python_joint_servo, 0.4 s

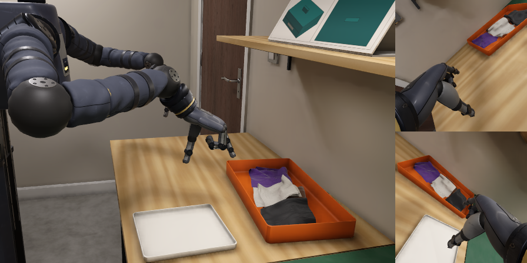R joints 37 73 -46 127 43 -65 53, 484 -303 191, 6 0 -100, 100 2 6, 72, tips 15 -12 123, 15 106 124, 6 43 74, -10 41 66, -21 39 59. L joints 46 66 -58 119 55 -53 40, 502 230 165, -1 -15 -99, -96 28 -4, 72, tips 15 12 123, 15 -105 124, 6 -44 74, -10 -40 66, -22 -39 60. Torso joints 755. Base. Camera 265 -1173 520, 20 94 -28, 98 -20 2
right.servo_j([0.643, 1.278, -0.808, 2.214, 0.751, -1.135, 0.934])
right.gripper.move(0.072)
right.move_thumb(0.015, -0.012, 0.123)
right.move_index(0.015, 0.106, 0.124)
right.move_middle(0.006, 0.043, 0.074)
right.move_ring(-0.010, 0.041, 0.066)
right.move_little(-0.021, 0.039, 0.059)
left.servo_j([0.796, 1.150, -1.006, 2.068, 0.952, -0.926, 0.693])
left.gripper.move(0.072)
left.move_thumb(0.015, 0.012, 0.123)
left.move_index(0.015, -0.105, 0.124)
left.move_middle(0.006, -0.044, 0.074)
left.move_ring(-0.010, -0.040, 0.066)
left.move_little(-0.022, -0.039, 0.060)
torso.move(0.755)
base.move(0.000, 0.000, 0.000)

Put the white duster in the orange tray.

right.servo_j([0.622, 1.330, -0.802, 2.242, 0.767, -1.098, 0.935])
right.move_thumb(0.015, -0.013, 0.124)
right.move_middle(0.006, 0.043, 0.073)
right.move_ring(-0.010, 0.041, 0.065)
left.servo_j([0.808, 1.159, -0.999, 2.077, 0.966, -0.943, 0.687])
left.move_little(-0.021, -0.039, 0.060)
